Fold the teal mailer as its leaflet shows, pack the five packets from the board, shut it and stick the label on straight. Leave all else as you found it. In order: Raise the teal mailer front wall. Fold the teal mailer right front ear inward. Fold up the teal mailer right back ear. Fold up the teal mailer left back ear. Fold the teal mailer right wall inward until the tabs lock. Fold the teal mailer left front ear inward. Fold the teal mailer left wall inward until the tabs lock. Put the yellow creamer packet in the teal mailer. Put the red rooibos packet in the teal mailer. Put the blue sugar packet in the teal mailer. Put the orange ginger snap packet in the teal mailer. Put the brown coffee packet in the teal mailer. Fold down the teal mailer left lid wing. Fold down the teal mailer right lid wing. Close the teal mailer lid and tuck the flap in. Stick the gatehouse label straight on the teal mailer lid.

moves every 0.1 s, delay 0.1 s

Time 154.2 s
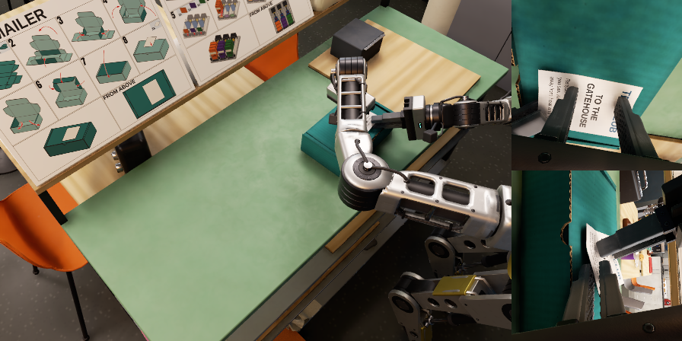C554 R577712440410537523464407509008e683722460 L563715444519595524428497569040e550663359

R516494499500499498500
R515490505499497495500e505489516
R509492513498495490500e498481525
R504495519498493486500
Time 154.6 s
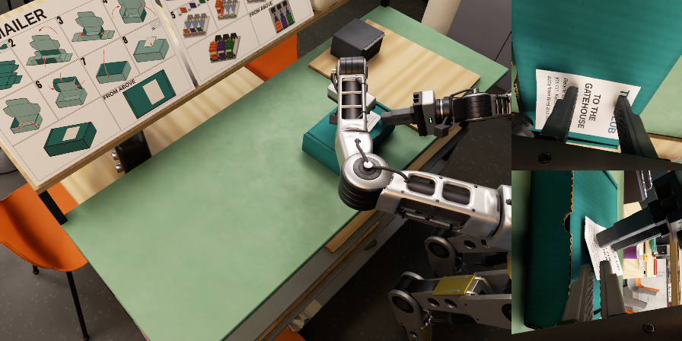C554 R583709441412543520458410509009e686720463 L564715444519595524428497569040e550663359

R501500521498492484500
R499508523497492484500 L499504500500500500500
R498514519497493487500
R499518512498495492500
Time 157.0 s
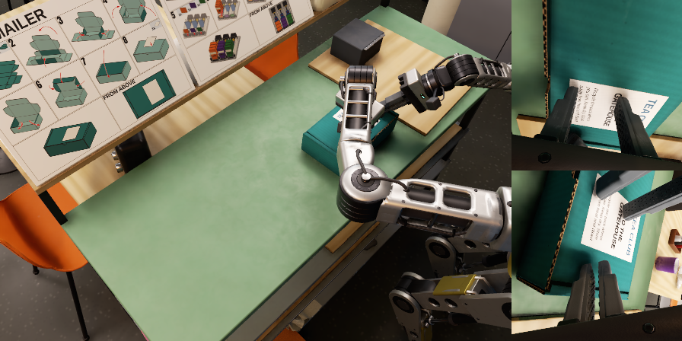C554 R583713452424565504435424504007e685708475 L568715438520595525429496570040e548664353

hold
hold
R500500502 L496493499
R501488502 L495482497
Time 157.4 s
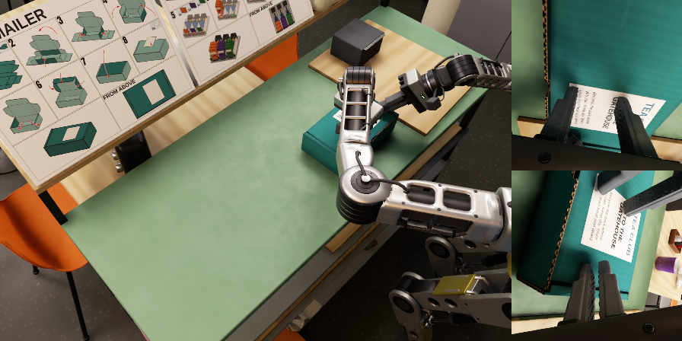C554 R583713452425565505435424504007e685708475 L567715437520595524429497570040e548664352

R504474501 L492473491500496501500
R509464499 L488473481500491501500
R514461498 L482476472499488501500
R517461499e493481512 L479480466499486501500
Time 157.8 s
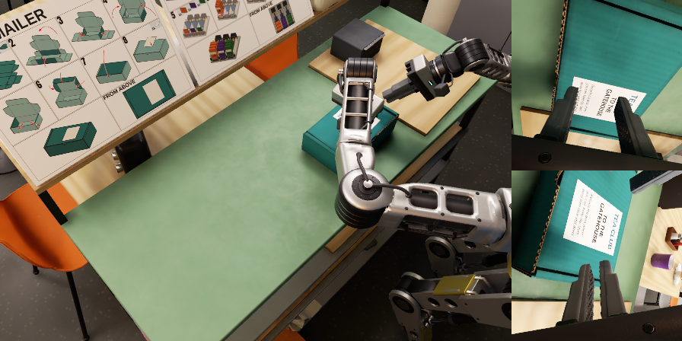C554 R586701452426567505433426505009e681704478 L563704431516595526423496563040e547659347

R516467499 L478481464499485501500
R512475499 L478482464499484501500e501488464
R506486500 L478482465499484501500
L478483466498485501500
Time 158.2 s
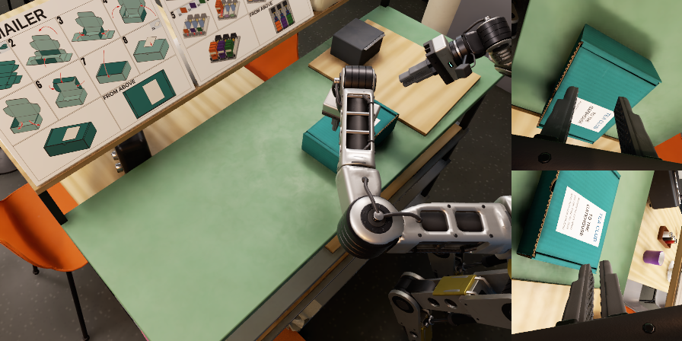C554 R592688452426567505433426505009e678698482 L553695415508596528410495543040e546655331

L482485471498488500500
L487489478499491500500
L492495488499495500500
hold
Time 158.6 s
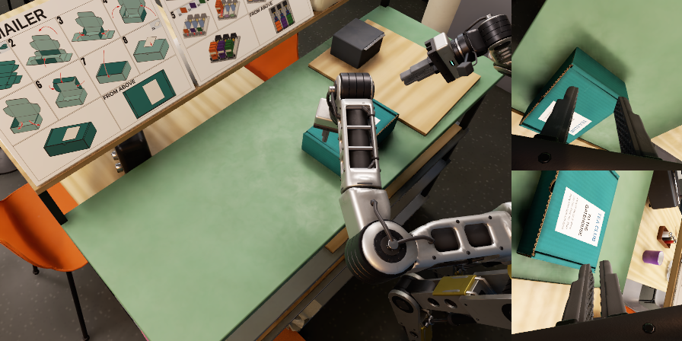C554 R592687452426567505433426505009e677697482 L546689404503596527404495527040e548653319

hold
L500500500
R500500500500500500540 L500500500500500501540
R500500500500500500540
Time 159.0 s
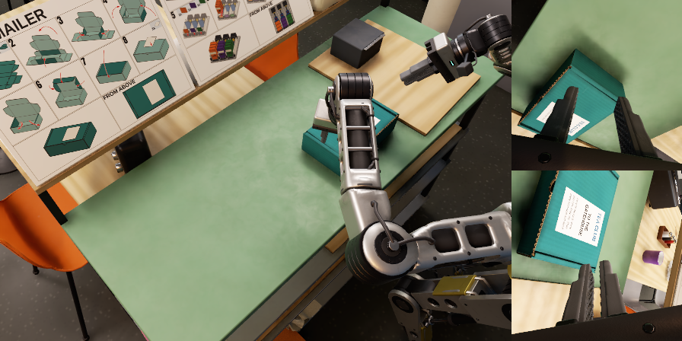C554 R592687452426567505433426505009e677697482 L545689403503596526404495527040e548653319

R500500500500500500540
R500500500500500500533
hold
hold
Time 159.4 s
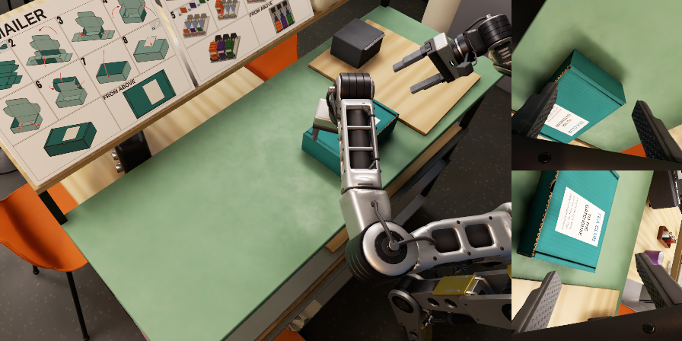C554 R592687452426567505433426505080e677697482 L545689404502596526404495527080e548653319

hold
hold
hold
hold
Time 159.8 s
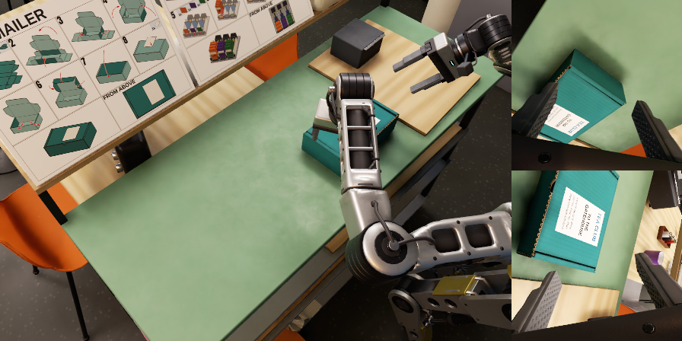C554 R592687452426567505433426505080e677697482 L545689404502596526404495527080e548653319

hold
hold
hold
hold
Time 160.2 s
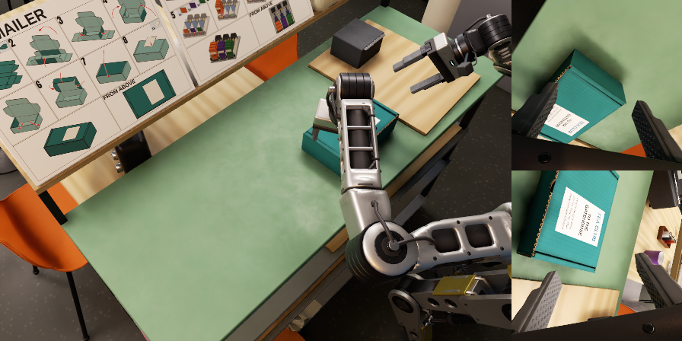C554 R592687452426567505433426505080e677697482 L545689404502596526404495527080e548653319

done
